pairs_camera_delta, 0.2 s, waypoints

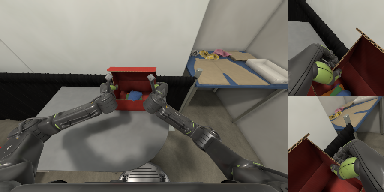R 69 -68 589, -32 -30 90, 93 -26 25, 0, tips 16 42 122, 20 57 124, 4 56 124, -12 55 121, -28 61 109. L -175 -63 589, 34 -27 90, 93 26 -28, 9, tips 16 -39 122, 21 -62 124, 4 -64 125, -12 -60 122, -28 -62 109. Base. Head 0 48. Camera 1362, 0 -67 -74

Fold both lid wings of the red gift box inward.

R: position x=+1 y=+11 z=+6 rotation rx=-1.1 ry=-0.3 rz=-0.4 thumb thumb_x=+0 thumb_y=+13 thumb_z=-5 index index_x=+0 index_y=-8 index_z=-3 middle middle_x=+0 middle_y=-2 middle_z=-1 ring ring_x=+0 ring_y=+1 ring_z=+0 little little_x=+0 little_y=-1 little_z=+1 | L: position x=-2 y=+8 z=+3 grip=-1 thumb thumb_x=+0 thumb_y=+0 thumb_z=+0 index index_x=+0 index_y=+1 index_z=+0 middle middle_x=+0 middle_y=+0 middle_z=+0 ring ring_x=+0 ring_y=+0 ring_z=+0 little little_x=+0 little_y=+0 little_z=+0 | base forward=+0 left=+0 turn_left=+0.0
